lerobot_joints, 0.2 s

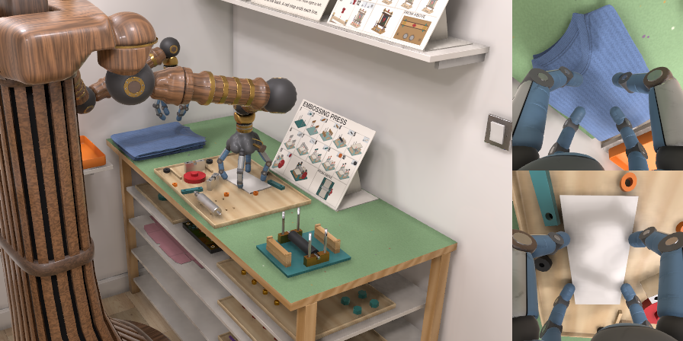R joints 18 80 -109 88 80 -71 -61, 664 18 28, 0 0 -100, -69 72 0, 121, tips 0 -70 179, 73 4 179, 4 71 179, -71 -4 179. L joints 62 48 -58 94 45 -116 98, 665 508 136, 0 0 -100, 0 -100 0, 70, tips 0 45 179, 45 0 179, 0 -45 179, -45 0 179. Torso joints 372. Base. Camera -706 -1751 1030, 57 71 -40, 78 -62 1
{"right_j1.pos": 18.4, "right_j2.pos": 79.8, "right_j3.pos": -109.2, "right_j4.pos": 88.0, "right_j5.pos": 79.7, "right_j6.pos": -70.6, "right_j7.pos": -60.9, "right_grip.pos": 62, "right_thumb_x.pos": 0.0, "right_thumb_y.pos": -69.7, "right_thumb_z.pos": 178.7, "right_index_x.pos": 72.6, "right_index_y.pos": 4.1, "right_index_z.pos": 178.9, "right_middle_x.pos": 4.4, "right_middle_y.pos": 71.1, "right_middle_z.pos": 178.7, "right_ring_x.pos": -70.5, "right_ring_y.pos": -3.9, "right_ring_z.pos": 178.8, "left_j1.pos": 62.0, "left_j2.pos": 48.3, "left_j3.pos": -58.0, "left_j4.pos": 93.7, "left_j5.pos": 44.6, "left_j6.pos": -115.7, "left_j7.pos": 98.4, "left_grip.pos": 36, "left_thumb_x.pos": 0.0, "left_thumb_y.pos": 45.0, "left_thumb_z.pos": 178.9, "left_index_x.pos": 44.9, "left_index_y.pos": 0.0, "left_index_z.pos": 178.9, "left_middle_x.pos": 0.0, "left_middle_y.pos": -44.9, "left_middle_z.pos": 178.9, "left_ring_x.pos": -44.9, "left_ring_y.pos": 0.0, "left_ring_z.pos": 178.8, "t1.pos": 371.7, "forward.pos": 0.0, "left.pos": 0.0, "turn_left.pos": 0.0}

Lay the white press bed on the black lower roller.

{"right_j1.pos": 18.4, "right_j2.pos": 79.8, "right_j3.pos": -109.1, "right_j4.pos": 88.0, "right_j5.pos": 79.8, "right_j6.pos": -70.8, "right_j7.pos": -60.9, "right_grip.pos": 54, "right_thumb_x.pos": 0.0, "right_thumb_y.pos": -60.0, "right_thumb_z.pos": 177.4, "right_index_x.pos": 57.7, "right_index_y.pos": -0.3, "right_index_z.pos": 177.5, "right_middle_x.pos": 0.4, "right_middle_y.pos": 56.7, "right_middle_z.pos": 177.1, "right_ring_x.pos": -56.5, "right_ring_y.pos": -0.3, "right_ring_z.pos": 177.0, "left_j1.pos": 62.0, "left_j2.pos": 48.3, "left_j3.pos": -58.0, "left_j4.pos": 93.7, "left_j5.pos": 44.6, "left_j6.pos": -115.7, "left_j7.pos": 98.4, "left_grip.pos": 36, "left_thumb_x.pos": 0.0, "left_thumb_y.pos": 44.9, "left_thumb_z.pos": 179.2, "left_index_x.pos": 44.6, "left_index_y.pos": 0.0, "left_index_z.pos": 179.3, "left_middle_x.pos": 0.0, "left_middle_y.pos": -44.6, "left_middle_z.pos": 179.3, "left_ring_x.pos": -44.6, "left_ring_y.pos": 0.0, "left_ring_z.pos": 179.3, "t1.pos": 371.7, "forward.pos": -0.1, "left.pos": 0.0, "turn_left.pos": 0.0}
